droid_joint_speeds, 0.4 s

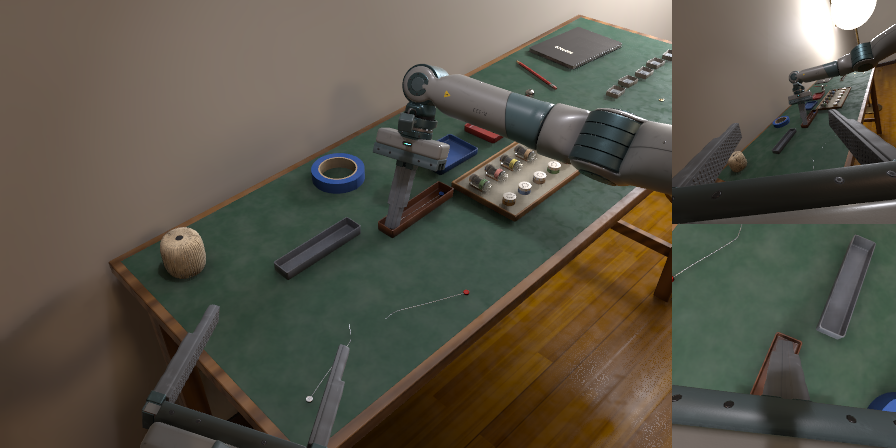R joints 64 27 -40 41 -104 95 -93, 759 -311 19, -5 47 -88, 99 12 0, 0. L joints 20 27 11 124 -86 73 -42, 561 185 293, 43 -90 -7, -89 -41 -21, 128. Torso joints 686. Camera 225 460 801, 51 -58 -64, -78 -63 -5

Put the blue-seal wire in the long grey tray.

[0.02, 0.02, 0.00, 0.07, 0.01, 0.04, 0.06, 0.99, 0.00, 0.00, 0.00, 0.00, 0.00, 0.00, 0.00, 0.00, 0.000]
